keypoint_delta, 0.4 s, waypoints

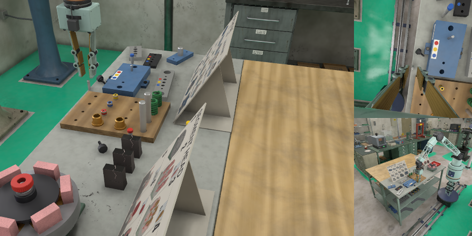R -319 583 1170, 0 100 0, 97 0 -23, 30. Base. Camera 1515, 1 56 83, 100 -2 0

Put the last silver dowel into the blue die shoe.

R500537500 B500500500
